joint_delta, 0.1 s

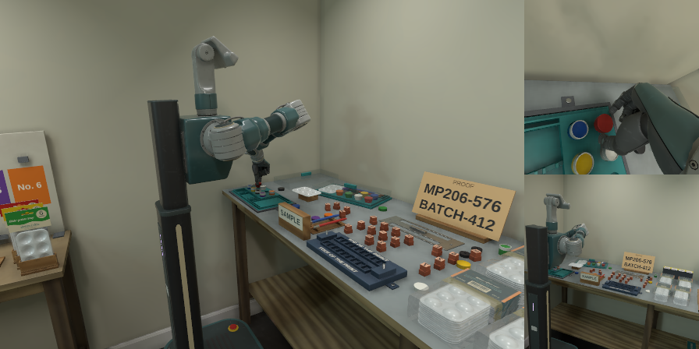R joints 101 -18 -116 90 59 -45 79, 389 331 47, 0 0 -100, 64 77 0, 24, tips 15 20 125, 15 74 126, 6 44 74, -10 40 66, -22 39 59. Torso joints 641. Base. Camera -270 -1091 488, 42 87 -25, 90 -44 -4

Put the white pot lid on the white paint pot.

R537553513564517517470501t500501500i500500500m499500500r500500500l501500500 B500500500
